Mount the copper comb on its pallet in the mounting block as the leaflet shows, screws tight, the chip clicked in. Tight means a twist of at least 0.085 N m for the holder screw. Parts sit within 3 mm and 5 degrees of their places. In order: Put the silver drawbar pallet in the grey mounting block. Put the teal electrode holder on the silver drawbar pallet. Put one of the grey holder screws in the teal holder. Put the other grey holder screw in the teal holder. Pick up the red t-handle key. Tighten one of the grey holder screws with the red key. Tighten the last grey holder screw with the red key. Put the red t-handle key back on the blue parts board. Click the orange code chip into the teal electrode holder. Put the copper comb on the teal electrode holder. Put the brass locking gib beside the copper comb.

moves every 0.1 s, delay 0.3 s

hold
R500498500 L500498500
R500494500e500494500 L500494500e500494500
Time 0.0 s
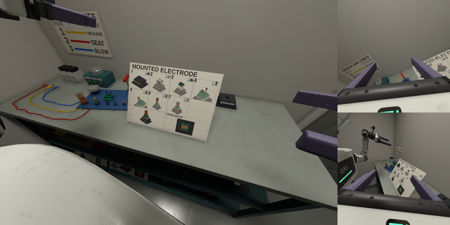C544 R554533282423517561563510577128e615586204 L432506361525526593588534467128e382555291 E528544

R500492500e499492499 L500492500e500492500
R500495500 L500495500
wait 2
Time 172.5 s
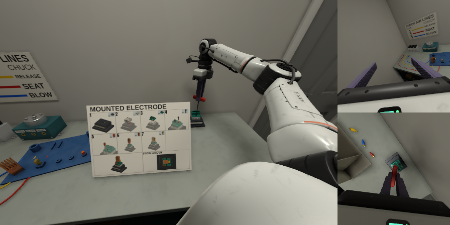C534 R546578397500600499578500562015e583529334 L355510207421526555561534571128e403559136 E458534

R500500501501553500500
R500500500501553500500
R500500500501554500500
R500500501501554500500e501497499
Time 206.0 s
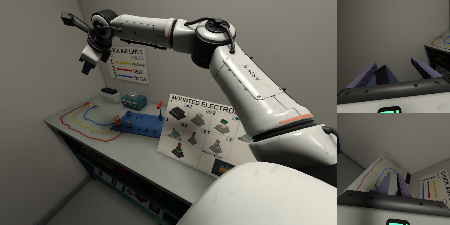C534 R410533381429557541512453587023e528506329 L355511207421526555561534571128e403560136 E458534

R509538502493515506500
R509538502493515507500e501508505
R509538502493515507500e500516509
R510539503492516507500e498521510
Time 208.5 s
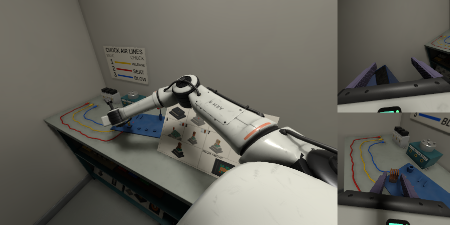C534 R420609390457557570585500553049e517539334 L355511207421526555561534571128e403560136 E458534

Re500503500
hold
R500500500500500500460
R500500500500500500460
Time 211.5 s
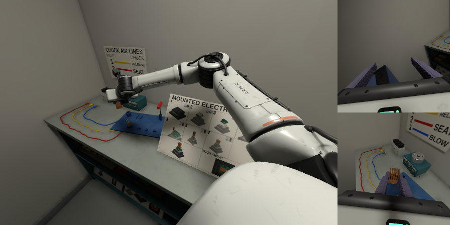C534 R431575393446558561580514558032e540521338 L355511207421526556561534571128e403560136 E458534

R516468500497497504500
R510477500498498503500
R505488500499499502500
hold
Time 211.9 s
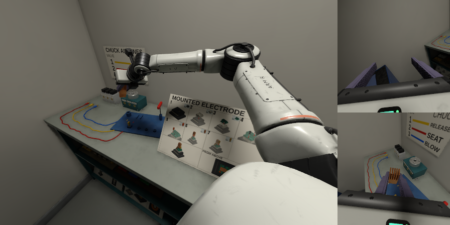C534 R440558393438558553576525561032e554517338 L355511207421526556561534571128e403560136 E458534

hold
hold
B500500497
B500500491
B500500481
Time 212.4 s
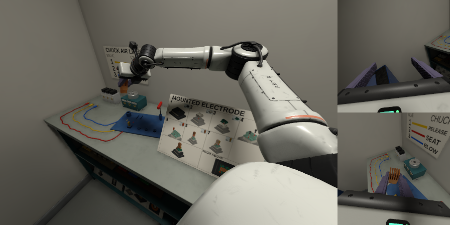C534 R441555393437557552575527561032e556516337 L355511207421526555561534571128e403560136 E458534

B500500471
R502499501 L501500501 B500500462
B500500454
L500499501 B500500446
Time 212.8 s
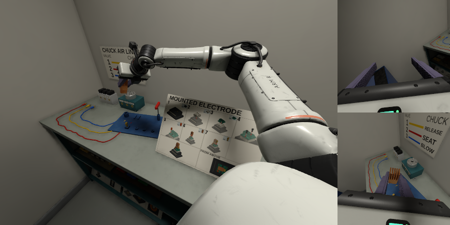C534 R441555393437557552575527561032e558516337 L355511207421526555561534571128e402560138 E458534

R501498500 B500500439
B500500433
L501500500 B500500429
R501499499 B500500426
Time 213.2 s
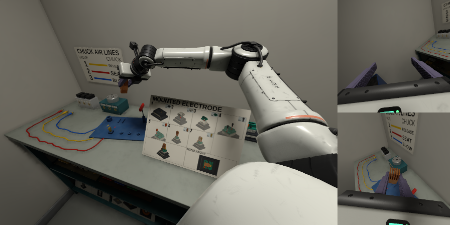C534 R442555394437557552575527561032e560517336 L355511207421527555561534571128e401560139 E458534

B500500423
R501499500 B500500422
R501499500500501501500 B500500423
B500500425
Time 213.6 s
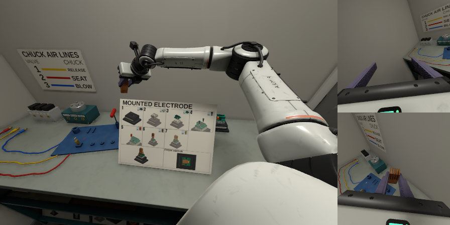C534 R442555394437557552575527561032e561517336 L355511207421527555561534571128e401560139 E458534

B500500428
B500500432
R499498499 L500500499 B500500437
B500500444
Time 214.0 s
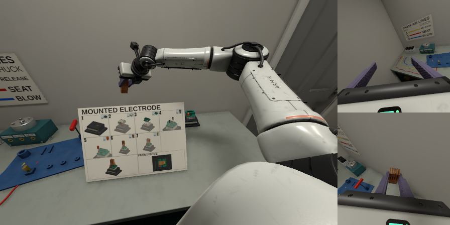C534 R442555394437557553575527560032e561517336 L355511207421527555561534571128e401560139 E458534

B500500451
B500500459
B500500468
R499499499 L500500498 B500500478
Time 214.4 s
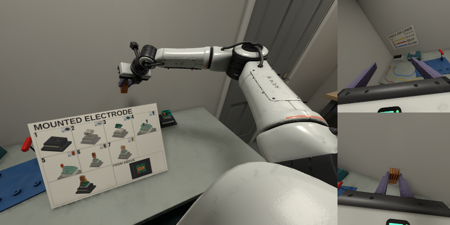C534 R442555394437557553575527560032e559517337 L355511207421527555561534571128e401560138 E458534

B500500488
R498498499 L500500498
hold
hold
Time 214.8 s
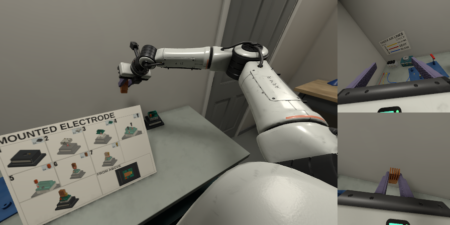C534 R442555393437557553575528560032e557517337 L355511207421527555561534571128e403560136 E458534

hold
R508505501501502499500
R517512503503504497500
R526519506504506495500
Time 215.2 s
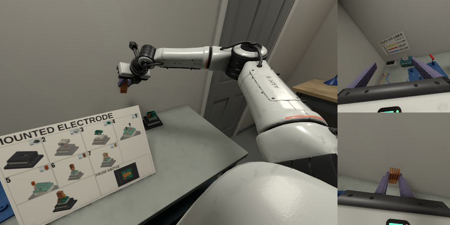C534 R441555393437557553575527560032e556517337 L355511207421526555561534571128e403560136 E458534

R533524507505507493500
R536527508505508492500
R537528508506508492500
R537528507506508492500e511507500
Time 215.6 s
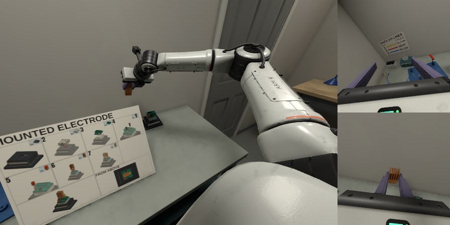C534 R450562396445558560581520556032e561519338 L355511207421526555561534571128e403560136 E458534

R534529507505508493500e507506500
R523531505503506495500e502509502
R512534502502503497500e499511503
R505529500
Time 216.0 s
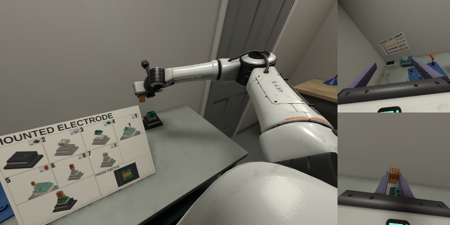C534 R466575399460558571588505546032e566522338 L355511207421526555561534571128e403560136 E458534

R501520499
R500509499
hold
hold
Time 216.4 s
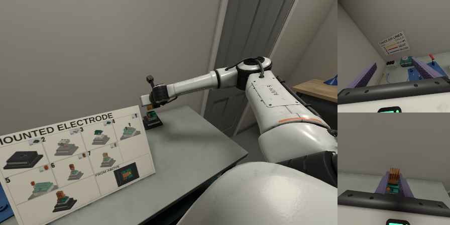C534 R471589400465557574590500543032e565527339 L355511207421527555561534571128e403560136 E458534

hold
hold
hold
R500498500
hold
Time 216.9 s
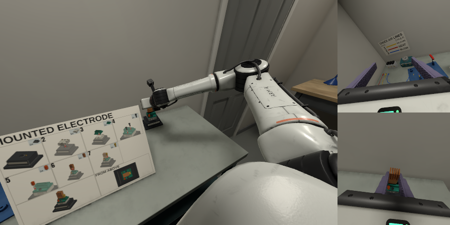C534 R471590400465557574590500543032e565527339 L355511207421526555561534571128e403560136 E458534

R500498499
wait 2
R500500500
R500503500
R500505500
R500506500
R500506499
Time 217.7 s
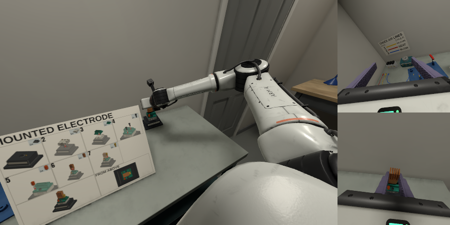C534 R471591400465557574590500543032e565527339 L355511207421526555561534571128e403560136 E458534

R500506499
R500507498500497500500
R500505498500495500500
R501504498e506507500
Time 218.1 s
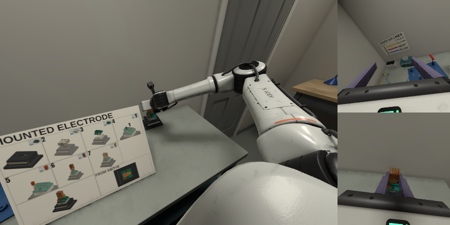C534 R471594400465557574590500543032e564529340 L355511207421526555561534571128e403560136 E458534

R501503499e502509501
hold
hold
hold
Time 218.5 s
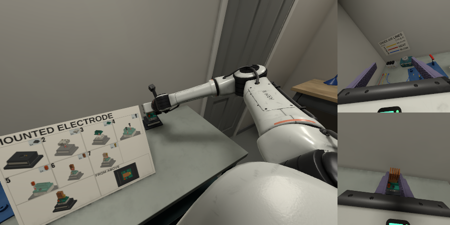C534 R471597400462557573588500547032e567532340 L355511207421526555561534571128e403560136 E458534

R500500499500500500511
hold
hold
hold
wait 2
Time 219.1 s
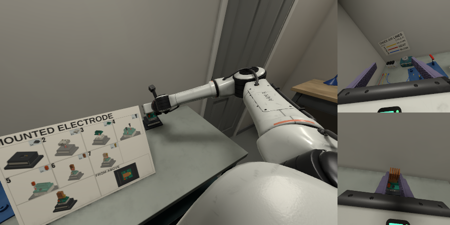C534 R471597400462557573588500547042e567533340 L355511207421526555561534571128e403561136 E458534

R502496497
R505486492
R507475488
R507468487
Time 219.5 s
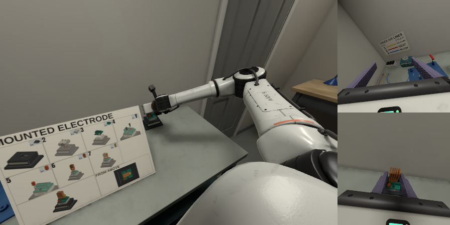C534 R472596399462557573588500547043e567532340 L355511207421526555561534571128e403561136 E458534

R507461489501498498500e515486493
R509454491502494496500e519484490
R510453494503490494500
R511457497504487492500
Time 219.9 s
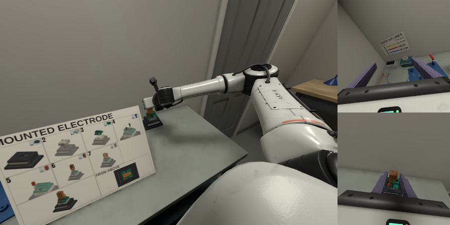C534 R475582394461557573588499548043e574528337 L355511207421526555561534571128e403561136 E458534

R511460499505485491500
R510461499505485491500
R509467499505488492500
R507475499504491494500
